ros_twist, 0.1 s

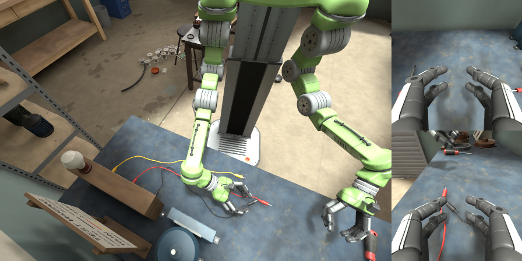R 616 16 847, 15 85 -50, 98 -18 0, 34, tips 18 -25 147, 18 25 146, -18 26 146, -18 -29 147. L 658 309 909, 76 -29 -58, -36 -93 0, 35, tips 18 26 147, 18 -26 147, -18 -26 146, -18 26 146. Base. Camera 793 -118 1594, -53 -14 -84, -20 98 -3

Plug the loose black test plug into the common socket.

right_twist: {linear: {x: 0.001, y: 0.041, z: 0.034}, angular: {x: -0.03, y: 0.06, z: 0.52}}
right_gripper: {position: 0.035}
right_thumb: {thumb_x: 0.000, thumb_y: 0.000, thumb_z: 0.000}
right_index: {index_x: 0.000, index_y: 0.000, index_z: 0.000}
right_middle: {middle_x: 0.000, middle_y: 0.000, middle_z: 0.000}
right_ring: {ring_x: 0.000, ring_y: 0.000, ring_z: 0.000}
left_twist: {linear: {x: 0.000, y: 0.000, z: 0.000}, angular: {x: 0.00, y: 0.00, z: 0.00}}
left_gripper: {position: 0.035}
left_thumb: {thumb_x: 0.000, thumb_y: 0.000, thumb_z: 0.000}
left_index: {index_x: 0.000, index_y: 0.000, index_z: 0.000}
left_middle: {middle_x: 0.000, middle_y: 0.000, middle_z: 0.000}
left_ring: {ring_x: 0.000, ring_y: 0.000, ring_z: 0.000}
cmd_vel: {linear: {x: 0.000, y: 0.000}, angular: {z: 0.00}}
